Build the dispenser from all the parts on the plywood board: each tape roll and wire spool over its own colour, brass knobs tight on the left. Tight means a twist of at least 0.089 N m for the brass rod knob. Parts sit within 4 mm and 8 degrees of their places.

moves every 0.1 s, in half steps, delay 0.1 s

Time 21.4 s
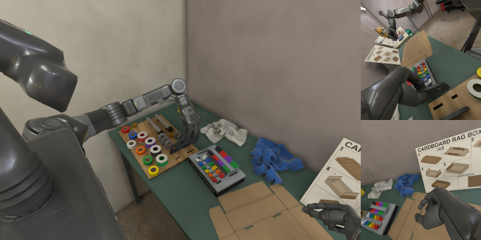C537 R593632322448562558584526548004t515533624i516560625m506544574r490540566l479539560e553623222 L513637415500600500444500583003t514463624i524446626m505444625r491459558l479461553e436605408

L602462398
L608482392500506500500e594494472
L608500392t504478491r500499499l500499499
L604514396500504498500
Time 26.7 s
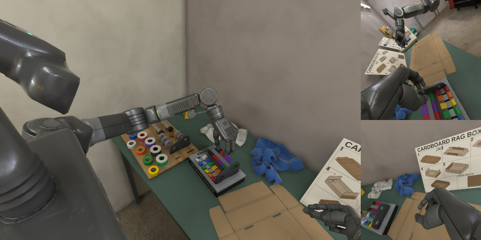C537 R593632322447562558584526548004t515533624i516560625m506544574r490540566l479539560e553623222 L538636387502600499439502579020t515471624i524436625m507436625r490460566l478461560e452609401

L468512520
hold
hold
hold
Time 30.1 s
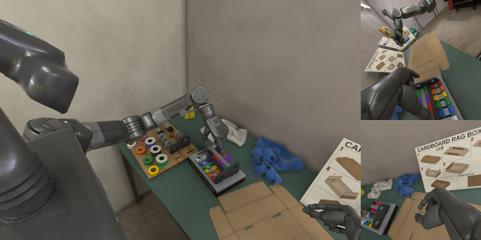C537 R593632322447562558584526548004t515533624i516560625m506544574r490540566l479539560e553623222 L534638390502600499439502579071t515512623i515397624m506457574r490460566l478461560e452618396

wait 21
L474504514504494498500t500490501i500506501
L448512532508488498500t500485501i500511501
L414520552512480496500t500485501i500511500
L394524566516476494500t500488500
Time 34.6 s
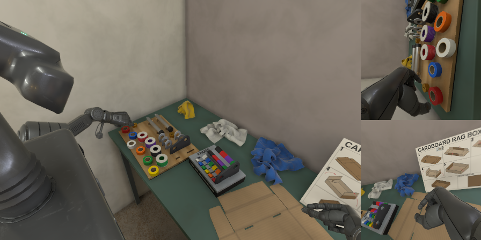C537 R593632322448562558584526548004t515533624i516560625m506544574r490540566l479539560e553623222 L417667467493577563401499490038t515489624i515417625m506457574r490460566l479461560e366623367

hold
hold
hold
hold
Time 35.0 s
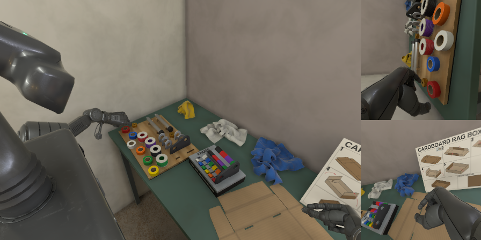C537 R593632322448562558584526548004t515533624i516560625m506544574r490540566l479539560e553623222 L416668469492577564401500488038t515489624i515417625m506457574r490460566l479461560e366624367

hold
hold
L506500498
hold
hold
L502498500
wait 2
L500508500
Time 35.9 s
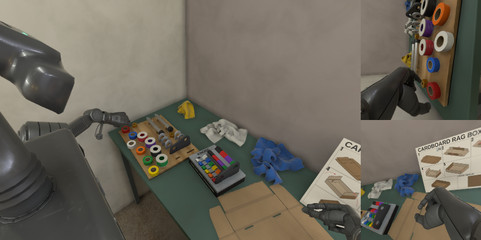C537 R593632322448562558584526548004t515533624i516560625m506544574r490540566l479539560e553623222 L416668468492577564401500488038t515489624i515417625m506457574r490460566l479461560e366624367

L500522500
L500536500
L502538500
L502528498
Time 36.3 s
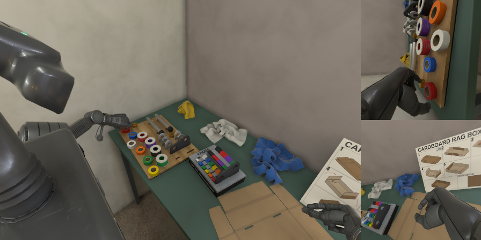C537 R593632322448562558584526548004t515533624i516560625m506544574r490540566l479539560e553623222 L416673469492577564401500488038t515489624i515417625m506457574r490460566l479461560e368626367

L502514498
hold
hold
hold
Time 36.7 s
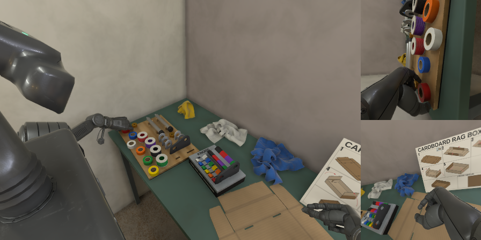C537 R593632322448562558584526548004t515533624i516560625m506544574r490540566l479539560e553623222 L416676469492577564401500488038t515489624i515417625m506457574r490460566l479461560e369627366

hold
hold
L500496500
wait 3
Lt500496500i500504500
Lt500495500i500505500
Lt500495500i500505500
Lt500496500i500505500
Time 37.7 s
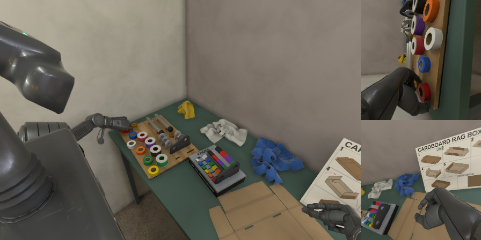C537 R593632322448562558584526548004t515533624i516560625m506544574r490540566l479539560e553623222 L416676469492577564401500488032t515486624i515421625m506457574r490460566l479461560e369627366

Lt500496500i500505500
Lt500501500i500501500
Lt500494499i500506499m500500499r500500499l500500499
Lt501487498i501513498m500500497r500500497l500500497
L502492498498498498500t501482497i501516497
L506472496496498498500i502516497m500500497r500500497
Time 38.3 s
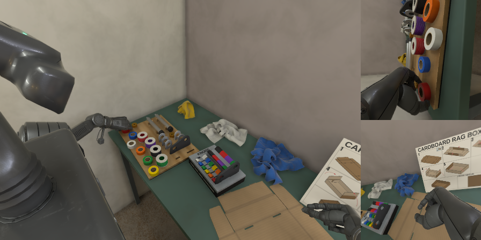C537 R593632322448562558584526548004t515533624i516560625m506544574r490540566l479539560e553623222 L416676469492577563401500488028t515483624i515425625m506457571r491460563l479461557e369627366

L512448492488498494500t501482497i502518497m501500497r500500497l501500497
L530432482472498486500m501500497
L548424470456496478500t501482497m500500497r499500497
L564424460444494476500m500500497r499500497l500500498
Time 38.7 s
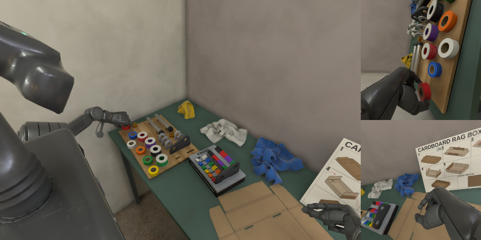C537 R593632322448562558584526548004t515533624i516560625m506544574r490540566l479539560e553623222 L421665465498587550401506485028t515483624i515425625m507457568r491460560l480461554e366621370

L574428454440494474500
L592438442442494474500m500500497r500499498l500499498
L606452430446494474500
L618466420448494476500e520494528
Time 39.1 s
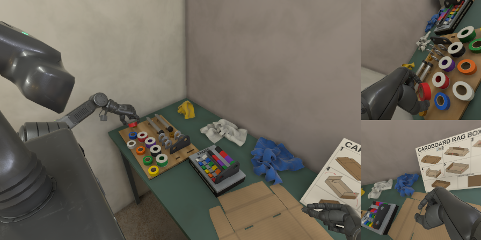C537 R593632322448562558584526548004t515533624i516560625m506544574r490540566l479539560e553623222 L439654453513598514404516477028t515483624i515425625m506457564r490459557l479460552e369617378

L620476418452496478500m500499499r500499499l500499499
L620484418458496480500
L620488416462496482500
L622494416464496482500m500499499r499499499l500499499
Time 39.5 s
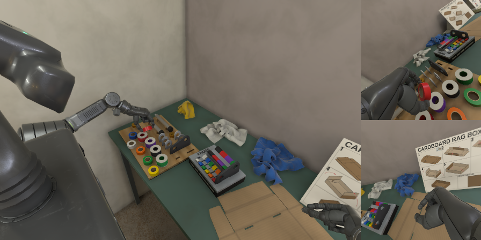C537 R593632322448562558584526548004t515533624i516560625m506544574r490540566l479539560e553623222 L463650436526595485407520469028t515483624i515425625m506456563r490459557l478459551e374618383

L622496416466496482500
L622500416466496484500
L622502414468496484500
L622504414468496484500
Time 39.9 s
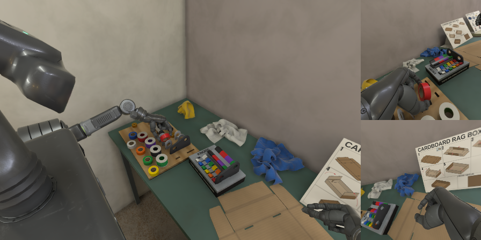C537 R593632322448562558584526548004t515533624i516560625m506544574r490540566l479539560e553623222 L487650418536586464410521462028t515483624i515425625m506455563r490458556l478458551e384625385

L622504414468496484500
L622506414470496484500
L622510414472496486500
L620514414474496486500
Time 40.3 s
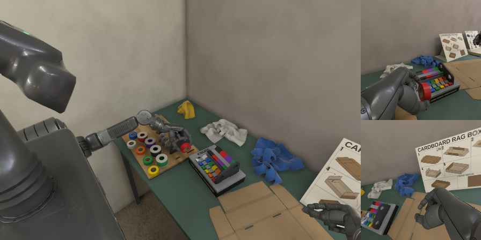C537 R593632322448562558584526548004t515533624i516560625m506544574r490540566l479539560e553623222 L511651401544573448413521455028t515483624i515425625m506455563r490458556l478458551e399636382

L618520416478496488500
L612532420484498492500
L600542426490498494500
L570544446
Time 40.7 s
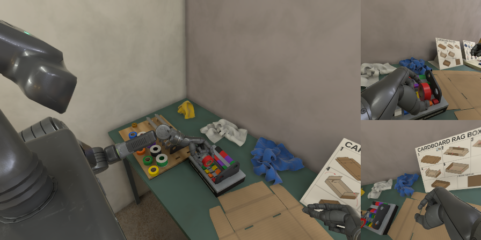C537 R593632322447562558584526548004t515533624i516560625m506544574r490540566l479539560e553623222 L533657385549563440415520452028t515483624i515425625m506455563r490458556l478458551e417644375

L538540468
L516526486
L504516492
hold
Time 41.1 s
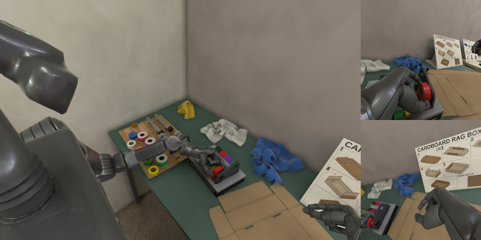C537 R593632322447562558584526548004t515533624i516560625m506544574r490540566l479539560e553623222 L539663380550563440415521451028t515483624i515425625m506455563r490458556l478458551e421647372

L498500500
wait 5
L494498502
hold
hold
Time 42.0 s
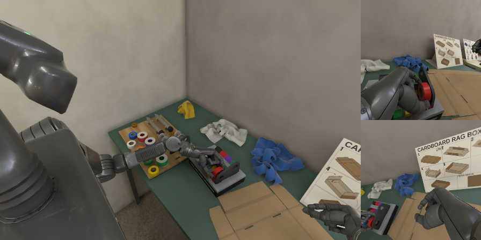C537 R593632322447562558584526548004t515533624i516560625m506544574r490540566l479539560e553623222 L539663380550563440415521451028t515483624i515425625m506455563r490458556l478458551e421647371

hold
L500504494498500500500
L504510490496500498500
L504512490
